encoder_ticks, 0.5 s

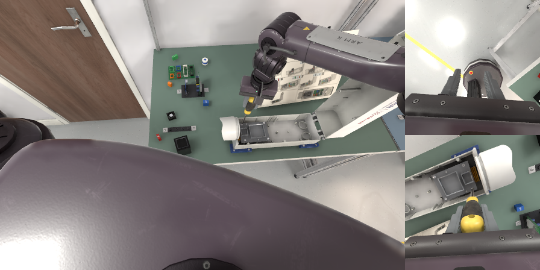R joints 90 9 -108 73 -73 5 145, 520 -20 1047, 0 0 -100, -16 99 0, 31. L joints 67 136 -101 121 -59 0 -47, 108 539 1055, -1 0 -100, 87 -50 0, 44. Torso joints 913. Base. Head 20 66. Camera 109 23 1601, 38 14 -91, 34 -94 0
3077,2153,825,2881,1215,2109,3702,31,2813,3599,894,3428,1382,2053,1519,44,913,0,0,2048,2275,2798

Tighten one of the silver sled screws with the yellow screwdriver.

3092,2155,814,2893,1220,2121,3608,0,2813,3601,894,3428,1382,2053,1517,44,913,0,0,2048,2275,2798
